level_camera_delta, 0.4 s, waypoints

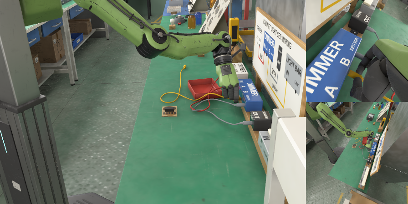R 265 521 1090, 18 98 2, -8 3 -100, 0, tips 17 36 106, 18 56 108, 7 45 63, -10 43 55. Base. Camera 553, -3 42 91, 100 6 0

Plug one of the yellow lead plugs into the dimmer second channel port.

R511497502503500498501t504519488i504481487m500500501r500500500 B500500499
